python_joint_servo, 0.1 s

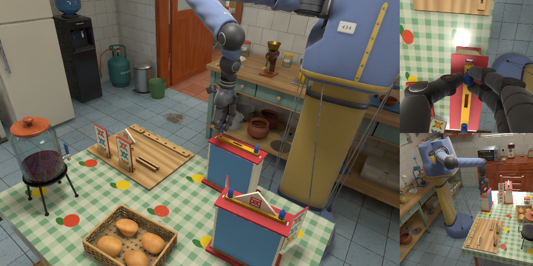R joints 102 59 -118 122 -73 -5 -23, 606 -368 295, 1 -1 -100, -100 10 -1, 5, tips 0 -15 176, 15 13 178, -15 13 178. Torso joints 896. Base. Camera 1488 8 880, -74 -40 -55, -50 86 6
arm.servo_j([1.781, 1.034, -2.055, 2.134, -1.266, -0.089, -0.409])
arm.gripper.move(0.005)
arm.move_thumb(0.000, -0.015, 0.176)
arm.move_index(0.015, 0.013, 0.178)
arm.move_middle(-0.015, 0.013, 0.178)
torso.move(0.896)
base.move(0.000, 0.000, 0.000)

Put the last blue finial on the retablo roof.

arm.servo_j([1.775, 1.041, -2.055, 2.133, -1.253, -0.092, -0.464])
arm.gripper.move(0.000)
arm.move_thumb(0.000, -0.011, 0.175)
arm.move_index(0.015, 0.010, 0.177)
arm.move_middle(-0.015, 0.008, 0.177)
